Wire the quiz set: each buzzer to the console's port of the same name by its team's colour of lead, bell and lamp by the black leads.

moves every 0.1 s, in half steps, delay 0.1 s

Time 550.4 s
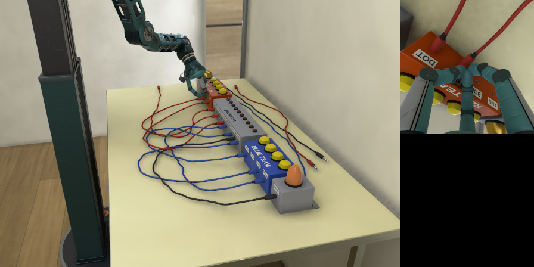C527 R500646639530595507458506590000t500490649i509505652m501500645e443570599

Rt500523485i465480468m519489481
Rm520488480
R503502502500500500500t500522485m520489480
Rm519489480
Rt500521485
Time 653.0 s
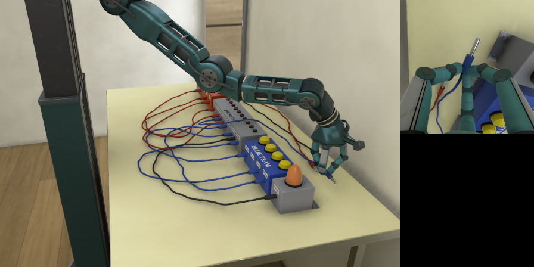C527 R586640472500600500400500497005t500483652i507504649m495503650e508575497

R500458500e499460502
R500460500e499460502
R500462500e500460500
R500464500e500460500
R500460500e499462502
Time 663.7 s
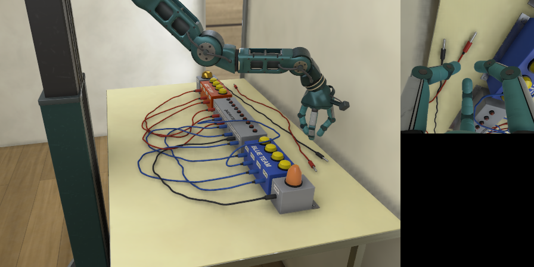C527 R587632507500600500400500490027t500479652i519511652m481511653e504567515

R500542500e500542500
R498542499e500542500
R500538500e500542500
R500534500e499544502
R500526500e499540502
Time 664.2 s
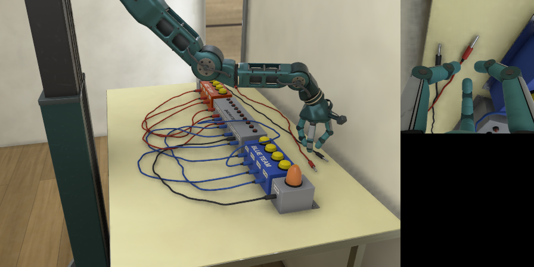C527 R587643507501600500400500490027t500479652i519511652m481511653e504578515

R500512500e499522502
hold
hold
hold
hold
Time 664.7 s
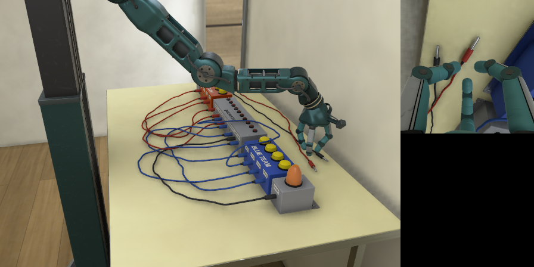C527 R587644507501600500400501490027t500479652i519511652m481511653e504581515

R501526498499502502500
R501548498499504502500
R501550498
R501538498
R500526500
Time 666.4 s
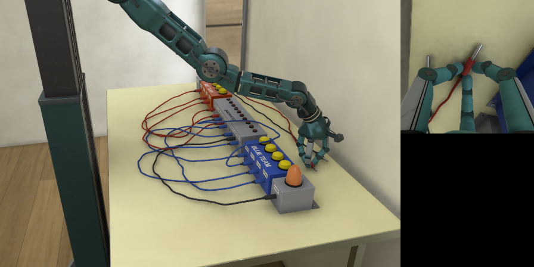C527 R587655507500600499400500492016t500483653i515509653m488507653e507577515

Rt500520491i478488487m519489487
Rt500522490i478487486m520488486
Rt500522488i478487484m523487483
Rt500523487i477487483m524486481
hold
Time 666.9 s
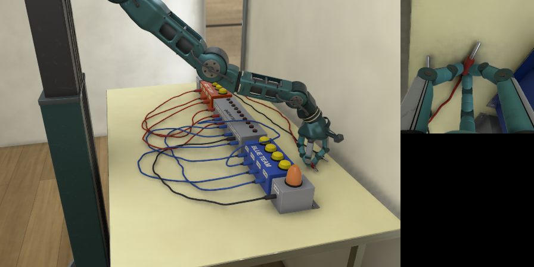C527 R587656507500600499400500492008t500484653i509505650m492505651e507577515

Rm523487482
hold
hold
R498482508501498498500
R495460516501496498500
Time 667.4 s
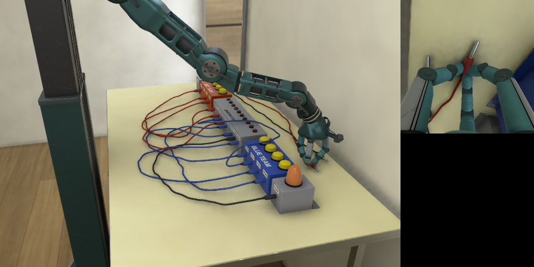C527 R587655507500600499400500492007t500484653i509505650m492505651e506578515

R489434526501492498500
R481412535501490498500t500525486i478487483m523487482
R472396544501486498500t500527485i476486481m525486480
R465388551500484496500t500529482i473485477m528484476
R456388555500478496500t500532479i471483473m530483472
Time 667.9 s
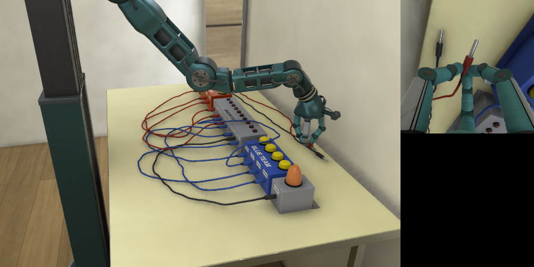C527 R582634515503600500402503483006t500483653i508504650m493504650e497587519

R445392558502474497500
R432404560503468495500
R418418563503462495500i472484474
R404438564503458495500
R393454562503454495500
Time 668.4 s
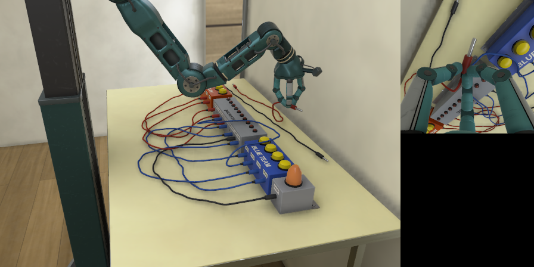C527 R565610531509600503410509457004t500483653i507504649m495503649e489593523

R385476557503450495500
R381492552503448495500
R377506550504446498500
R376516547503446499500
R377530543502444501500
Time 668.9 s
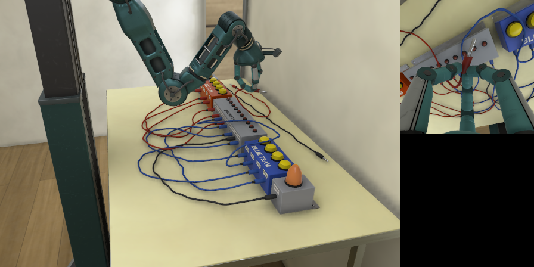C527 R534606545512599509439514422004t500483653i507504649m495503649e470602525

R381542539499442502500
R393562532498440503500
R407582524495440504500
R439604508491446504500
R474618494488454505500
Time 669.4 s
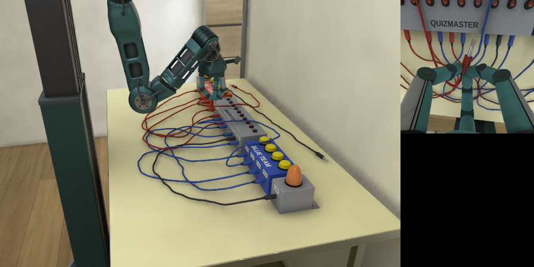C527 R506621553506599510486511402004t500482653i507504649m495503649e446606524

R502612485488468505500
R516592481490480501500
R519570483491488499500
R517550487494492499500
R509526493
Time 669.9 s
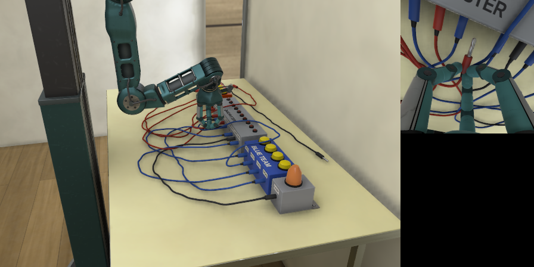C527 R507645550502600502507502400004t500482653i507504649m495503649e444606524

hold
R500500500500500500500
hold
hold
R500500500
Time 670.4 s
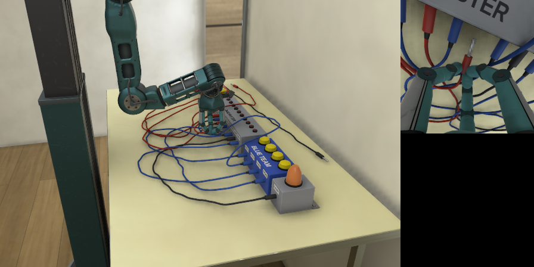C527 R508648549503600501509501400004t500482653i507504649m495503649e444606524

hold
hold
hold
R505500499500508496500
R512500500503516490500
R513500501502512492500
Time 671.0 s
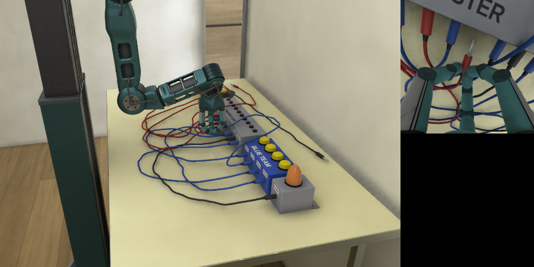C527 R509648549506600502504501400004t500482653i507504649m495503649e443606524

R514500504
R516500505
R516500505
R511500502
hold
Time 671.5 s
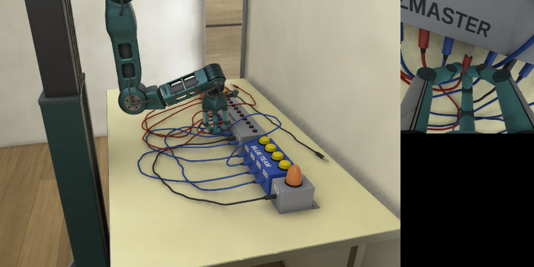C527 R513648550507600502502502400004t500482653i507504649m495503649e445606524

hold
hold
hold
hold
R506500501502500492500
R510500503503500483500
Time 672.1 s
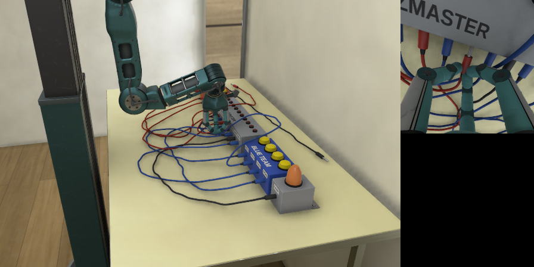C527 R513648550508600502502502400004t500482653i507504649m495503649e444606524

R512500503505500480500
R517498503506500478500
R523496504506500478500
R526494504504500477500
R529492506505500480500
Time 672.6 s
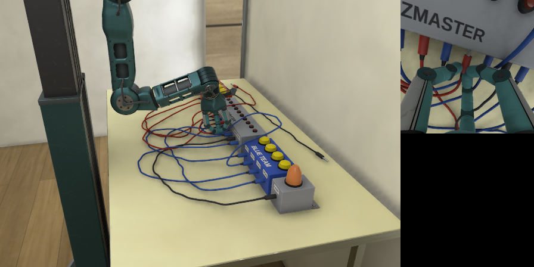C527 R515648550522597505502505400004t500482653i507504649m495503649e439606524

R536490505503500483500
R543488507503500488500
R544490508
R538492506500502496500
R532494505499502497500
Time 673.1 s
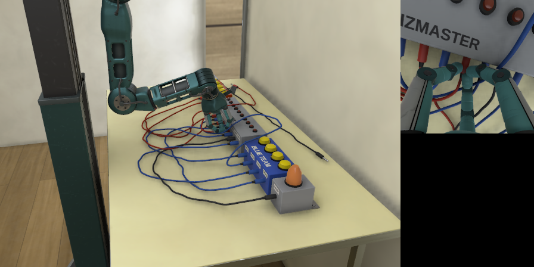C527 R518648550528596507503507400004t500483653i506504649m494503649e438606524

R531496507499500497500
R529498506501500498500
R525500505
R516500505
R510502503
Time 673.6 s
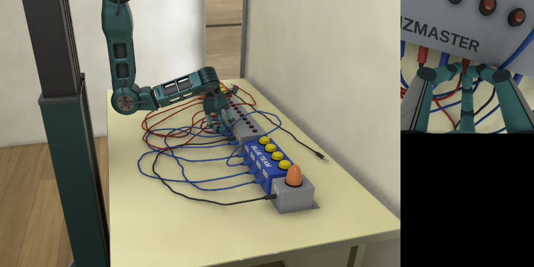C527 R518648550526596506502506400004t500482653i506504649m494503649e440606524

R503504502
R502504501
hold
hold
hold
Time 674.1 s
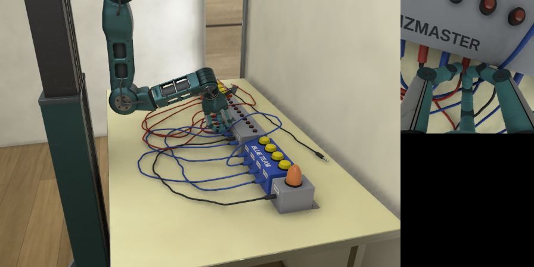C527 R518648551528596507502506400004t500483653i506504649m494503649e438606523

R502502501t500530482i475486479m525485478
R500500500t500518490i489493491m512493491
R498500499t500502498i506503501m494504501
R494500499t500496499i512507503m487508503
R490494497t500496499i514508504m486508504
R488490497497500501500i514508504m486508504
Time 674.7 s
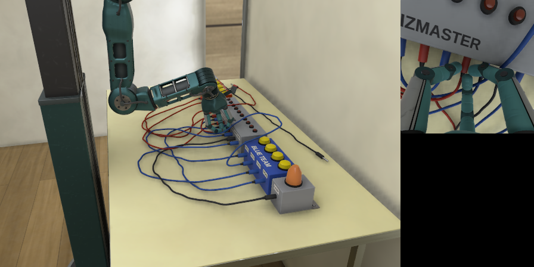C527 R517648551528596507502506400015t500480652i512507650m488507650e437606523

R488486500488494500500i506503502m494504502
R488484505475486499500i501500500m499501500
R489480507465478496500i498499500
R487478511459470494500m502499500
R485478514456462492500t500501500
